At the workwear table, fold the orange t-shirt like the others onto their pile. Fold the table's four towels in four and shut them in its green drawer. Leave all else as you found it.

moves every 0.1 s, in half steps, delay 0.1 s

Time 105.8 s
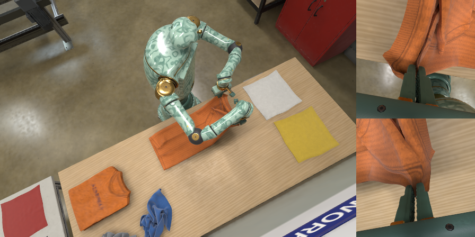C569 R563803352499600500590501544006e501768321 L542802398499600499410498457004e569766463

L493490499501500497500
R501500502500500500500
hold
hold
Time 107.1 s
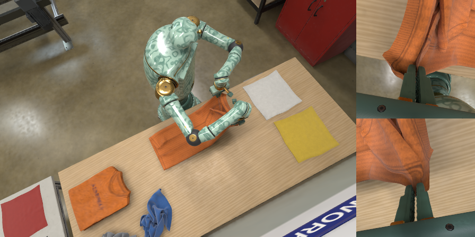C569 R563801351500600500590500544006e501767321 L540800398500600500410500457004e569764462

B497497500
B493492501
B488488501
B484484500
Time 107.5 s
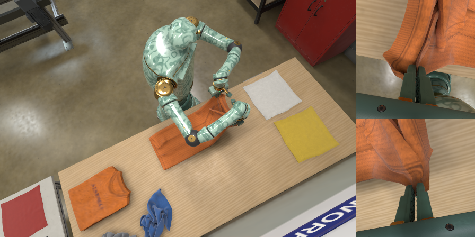C569 R559801349500600500590500544006e497767319 L537800396500600500410500457004e565764460

B481480500
B477476500
B474473500
B471470500
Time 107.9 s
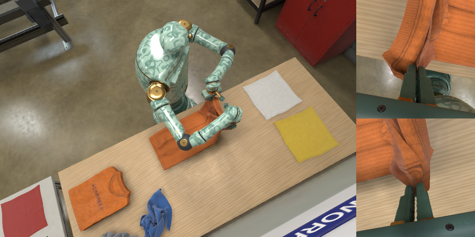C569 R546801343500600500590500544006e484767312 L524800390500600500410500457004e552764454

B469468500
B467466501
B466464501
B465463500
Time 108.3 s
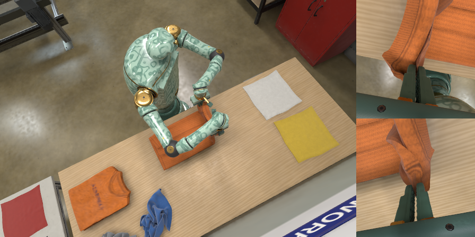C569 R528801334500600500590500544006e466767303 L506800381500600500410500456004e534764445

B465464500
B465464501
B466465500
B467466500
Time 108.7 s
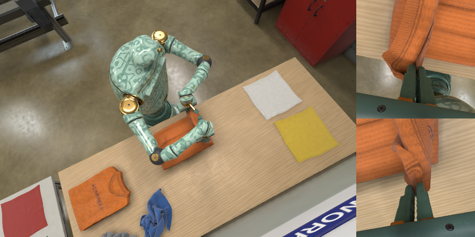C569 R509801325500600500590500544006e447767294 L487800371500600500410500456004e515764435

B469468500
B472470500
L501500502 B474473501
B477477501
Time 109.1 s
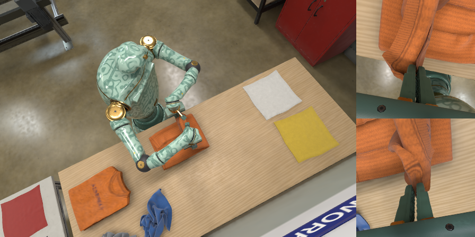C569 R493801316500600500590500544006e431767286 L470800363500600500410500456004e498764427

B481480500
B485484500
B489488500
B493493500
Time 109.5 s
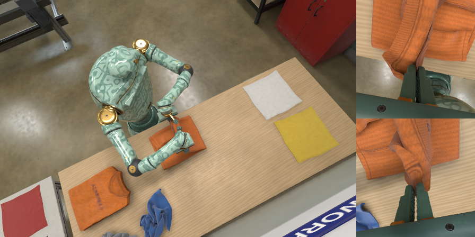C569 R484801312500600500590500544006e422767281 L461800358500600500410500456004e490764423

hold
hold
hold
hold
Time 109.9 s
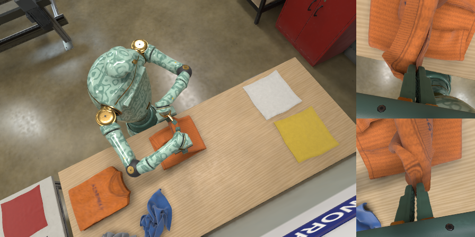C569 R483801312500600500590500544006e421767281 L461800358500600500410500456004e489764422

hold
hold
hold
hold
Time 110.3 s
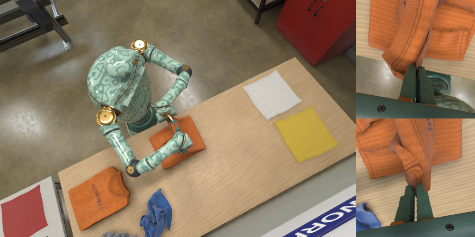C569 R483801312500600500590500544006e421767281 L461800358500600500410500456004e489764422

hold
hold
hold
hold
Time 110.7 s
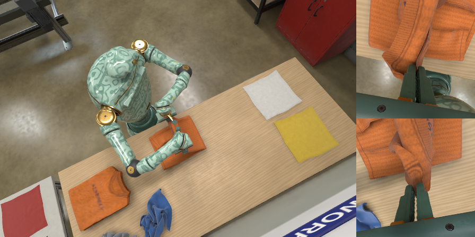C569 R483801312500600500590500544006e421767281 L461800358500600500410500456004e489764422

hold
hold
hold
hold
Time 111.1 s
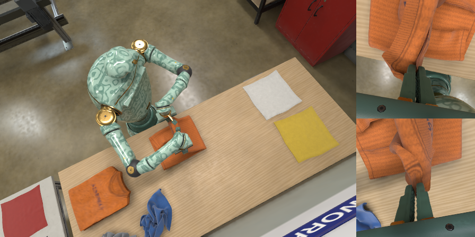C569 R483801312500600500590500544006e421767281 L461800358500600500410500456004e489764422

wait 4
R501498502 L501498502 B499499500
R504498503 L504498503 B498498500
R506498504 L506500504 B497497500
R509500505 L510500506 B496496500
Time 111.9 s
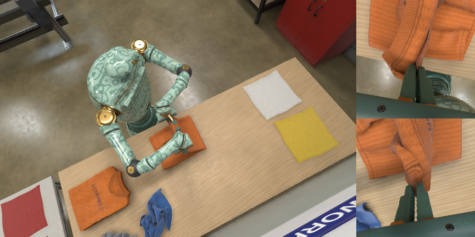C569 R483801312500600500590500544006e421767281 L461800358500600500410500456004e488764423

R512500507 L512498507 B495495500
R515498508 L514498506 B494494500
R517498507 L517500507 B493493500
R519498507 L519500511 B492493500
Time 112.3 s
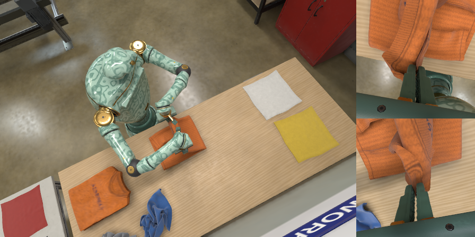C569 R483801312500600500590500544006e421767281 L461800358500600500410500456004e486764423

R520498510 L521498512 B491492500
R524498513 L523498511 B491491500
R524498513 L525498510 B490490500
R526498512 L526498512 B489489500
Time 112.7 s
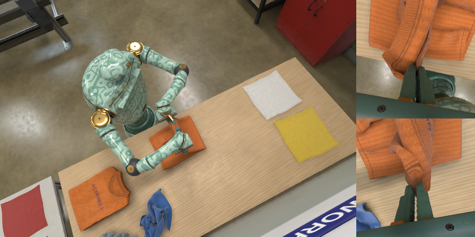C569 R484801312500600500590500544006e421767283 L461800358500600500410500456004e483764425

R526498512 L527498514e506508517 B489489500
R528498513 L528500516 B489489500
R531498514 L529500515 B488489500
R531498514 L531498514 B488488500
